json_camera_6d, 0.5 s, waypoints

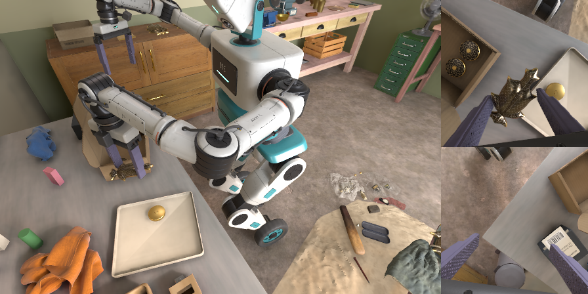R -420 -342 969, -4 76 65, -46 56 -69, 128. L -271 63 685, 1 74 67, 89 31 -35, 80. Base. Camera 1374, -1 -74 -67
{"right": {"position": [-0.420, -0.342, 0.969], "rotation": [0.886, 0.325, -0.332, -0.463, 0.560, -0.687], "gripper": 0.128}, "left": {"position": [-0.271, 0.063, 0.685], "rotation": [0.464, -0.596, 0.655, 0.886, 0.306, -0.349], "gripper": 0.080}, "base": [0.000, 0.000, 0.000]}

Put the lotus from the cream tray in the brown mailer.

{"right": {"position": [-0.420, -0.342, 0.968], "rotation": [0.886, 0.324, -0.332, -0.463, 0.560, -0.687], "gripper": 0.128}, "left": {"position": [-0.349, -0.073, 0.815], "rotation": [0.873, -0.334, 0.357, 0.489, 0.587, -0.646], "gripper": 0.076}, "base": [0.000, 0.000, 0.000]}
